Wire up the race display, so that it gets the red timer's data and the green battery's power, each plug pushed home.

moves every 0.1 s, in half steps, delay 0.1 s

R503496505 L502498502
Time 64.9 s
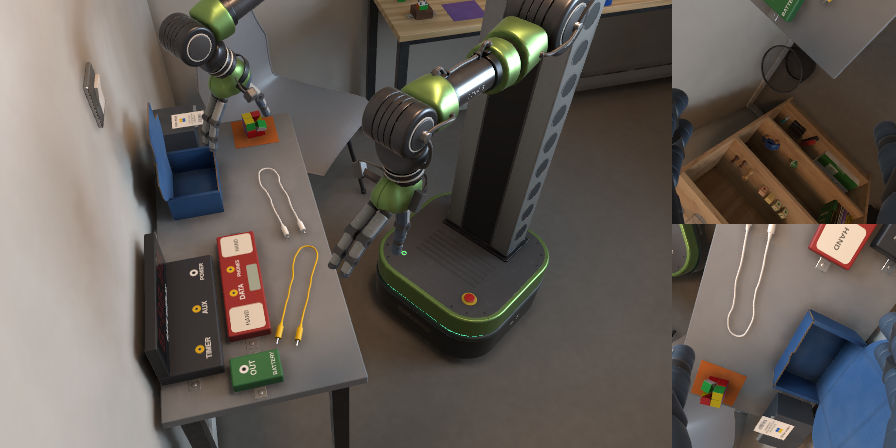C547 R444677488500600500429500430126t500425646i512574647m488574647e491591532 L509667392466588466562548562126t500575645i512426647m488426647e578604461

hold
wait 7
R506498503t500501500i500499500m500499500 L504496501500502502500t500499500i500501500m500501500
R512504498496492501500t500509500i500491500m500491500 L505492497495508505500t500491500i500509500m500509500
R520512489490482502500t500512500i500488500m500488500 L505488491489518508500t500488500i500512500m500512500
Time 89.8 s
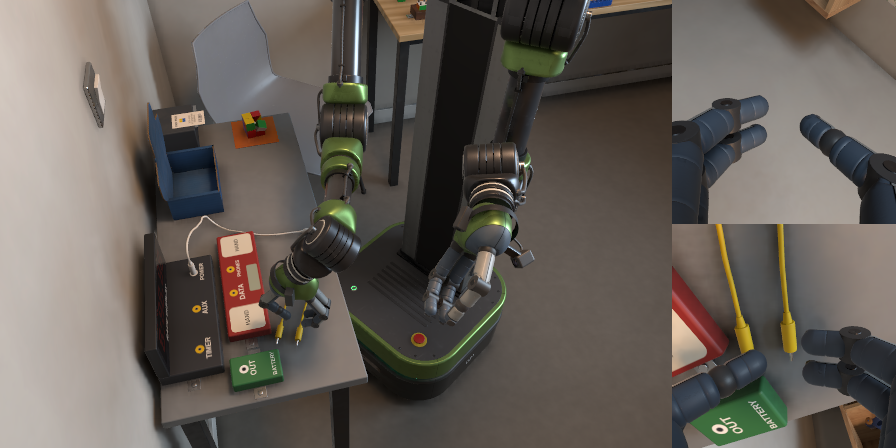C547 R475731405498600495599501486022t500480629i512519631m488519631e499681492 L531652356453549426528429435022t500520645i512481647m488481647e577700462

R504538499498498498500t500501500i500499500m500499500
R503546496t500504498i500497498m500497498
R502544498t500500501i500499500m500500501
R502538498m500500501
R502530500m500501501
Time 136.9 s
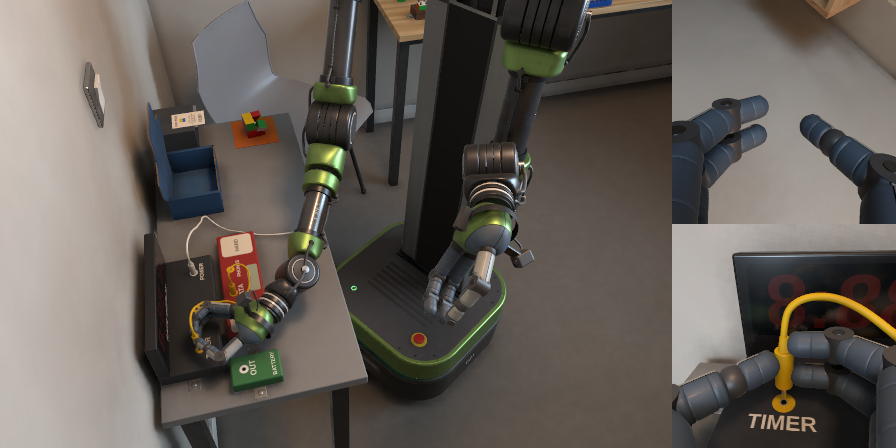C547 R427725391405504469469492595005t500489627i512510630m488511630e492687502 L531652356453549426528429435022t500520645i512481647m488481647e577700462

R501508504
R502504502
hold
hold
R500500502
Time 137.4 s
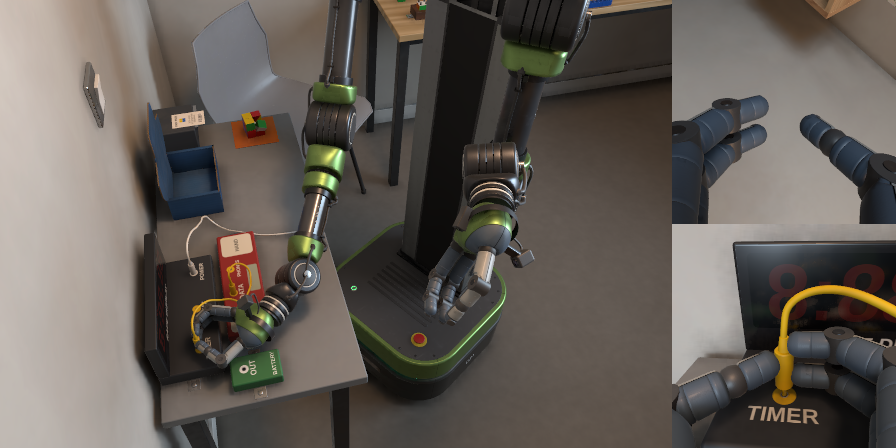C547 R427727390405504469469491595005t500489627i512510630m488511630e492687501 L531652356453549426528429435022t500520645i512481647m488481647e577700462

hold
hold
R500504502t500509495i500492496m500491495
R500510502t500514491i500488493m500487492
R499514504
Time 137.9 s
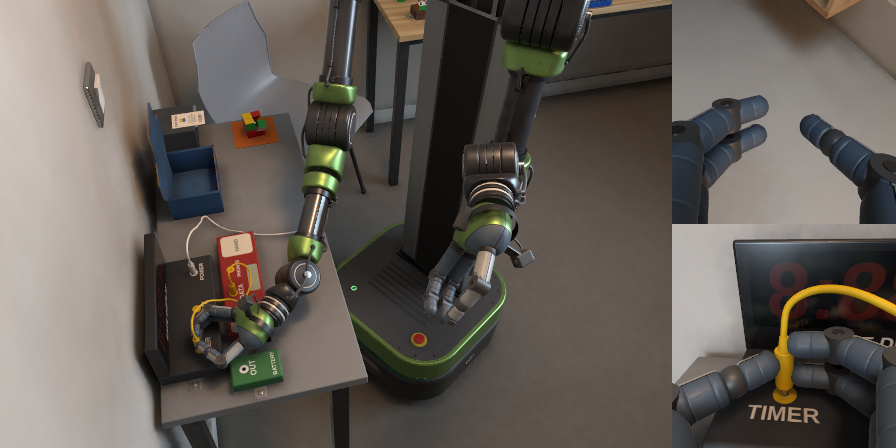C547 R427727390405504469469491595004t500489627i512510630m488511630e492686500 L531652356453549426528429435022t500520645i512481647m488481647e577700462

R499516504500500498500t500514491m500486492
R499518504i500487493
R501522506
R501526506503500496500
R501526506
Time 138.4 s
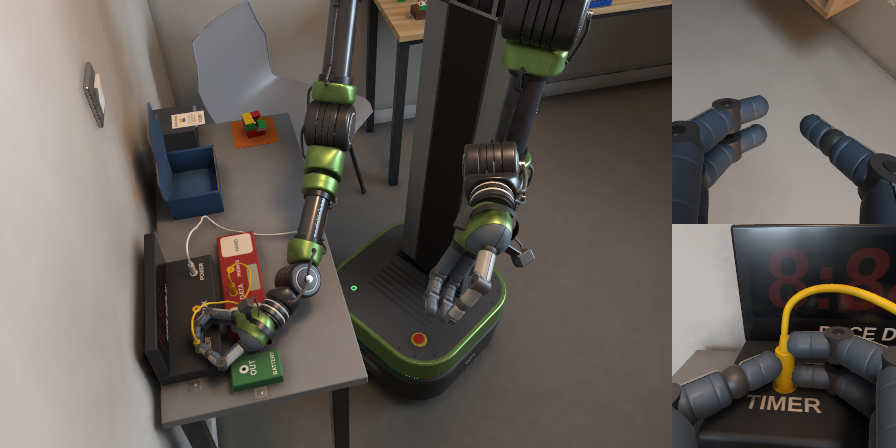C547 R427730390405504469469492595003t500490626i512510630m488511630e491685498 L531652356453549426528429436022t500520645i512481647m488481647e577700462

R501528506
R499532508503500496500
R499532508
R499530508
R499516506502500498500
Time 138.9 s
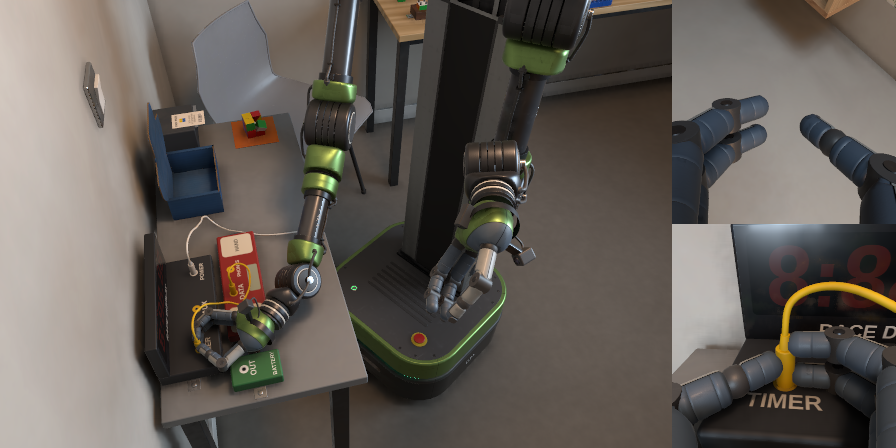C547 R427730390405504469469492595003t500491626i512511630m488511630e491684497 L532651356453548426528429436022t500520645i512481647m488481647e577700462

R499502504500500502500
R499498504
R499498504
hold
hold
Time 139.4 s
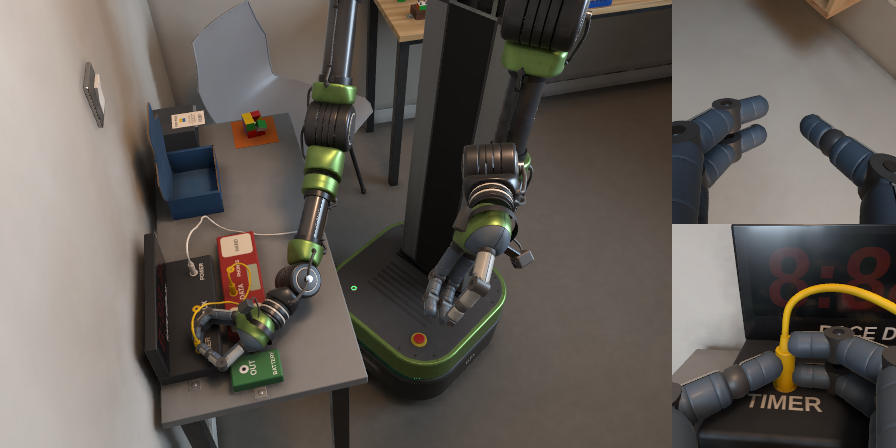C547 R427730390405504469469491595003t500490626i512510630m488511630e492685499 L531652356453549426528429435022t500520645i512481647m488481647e577700462

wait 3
Rt500508495i500492495m500491495
Rt500498501i500501499m500501499
Rt500490503i500508500m500507500
Rt500489503i500509500m500508500
Rt500490503i500508501m500508500
Rt500496502i500504501m500504501
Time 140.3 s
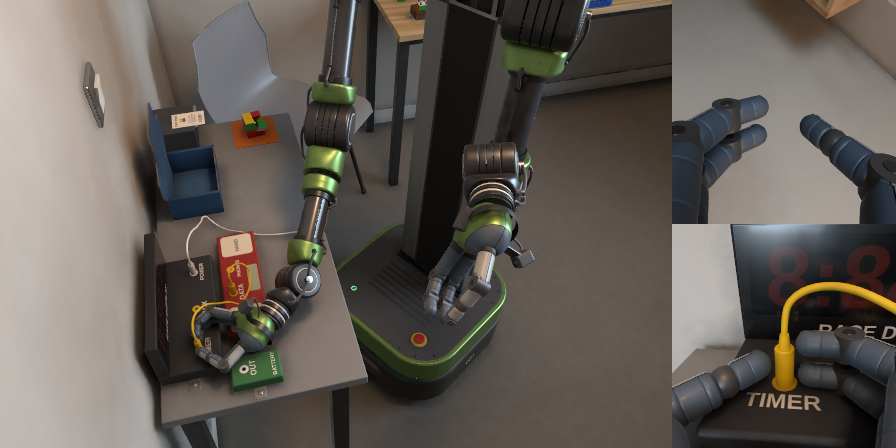C547 R427730390405504469469491595019t500481629i512517630m488517630e492685499 L531652356453549426528429435022t500520645i512481647m488481647e577700462

Rt500500501i500501500m500501500
Rt500501500
Ri500499500m500499500
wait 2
R513494506t500496500i500504500m500504500
R531488511
R559474511i500504500
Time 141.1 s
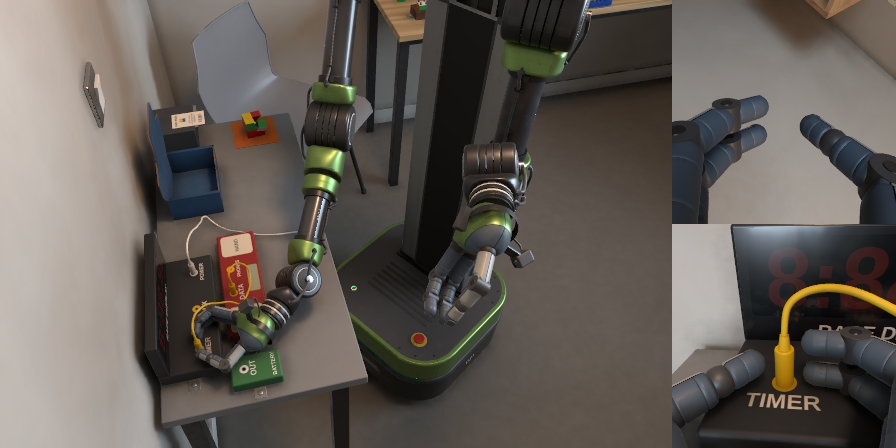C547 R428730391405504470469491595026t500478630i512520630m488521631e492685499 L531652356453549426528429435022t500520645i512481647m488481647e577700462

R581456511
R602448510493502491500
R611448515487504480500
R607456531476508462500
R597466554470514449500
